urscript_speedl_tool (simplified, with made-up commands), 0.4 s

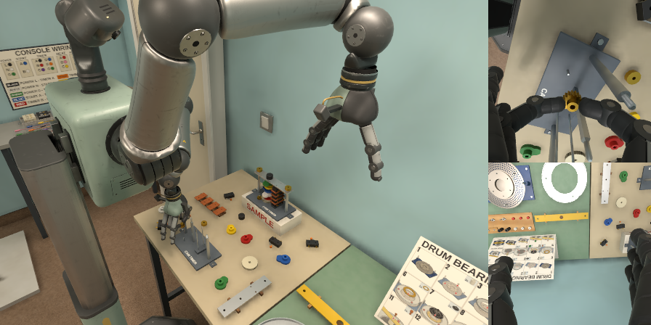R 199 314 530, 0 100 0, -64 0 77, 126, tips 0 -75 145, 23 74 147, 0 74 147, -23 74 147. L -244 841 888, 7 100 4, 51 -7 86, 13, tips 0 19 129, 23 -79 145, 0 -12 131, -23 -78 145. Base. Camera 939, 0 53 85, 100 0 0

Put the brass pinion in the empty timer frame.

right: speedl(in_tool([0.000, 0.001, 0.000, 0.00, 0.00, 0.00]), a=5)
right: rq_move(0)
right: set_thumb([0.000, 0.000, 0.000])
right: set_index([0.000, 0.000, 0.000])
right: set_middle([0.000, 0.000, 0.000])
right: set_ring([0.000, 0.000, 0.000])
left: speedl(in_tool([0.007, -0.005, 0.106, 0.00, 0.00, 0.00]), a=5)
left: rq_move(255)
left: set_thumb([0.000, 0.000, 0.000])
left: set_index([0.000, 0.000, 0.000])
left: set_middle([0.000, 0.000, 0.000])
left: set_ring([0.000, 0.000, 0.000])
set_base([0.000, 0.000, 0.000])
